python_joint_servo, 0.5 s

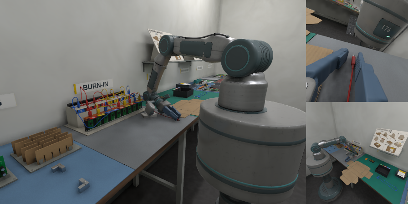R joints 22 76 76 -10 95 -11, 381 -184 820, -90 18 -39, 15 98 9, 25. Torso joints 244. Base. Camera -35 670 1177, 55 -79 -27, -82 -57 0
arm.servo_j([0.378, 1.324, 1.324, -0.169, 1.653, -0.189])
arm.gripper.move(0.025)
torso.move(0.244)
base.move(0.000, 0.000, 0.000)

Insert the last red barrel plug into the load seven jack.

arm.servo_j([0.379, 1.325, 1.326, -0.170, 1.650, -0.190])
arm.gripper.move(0.000)
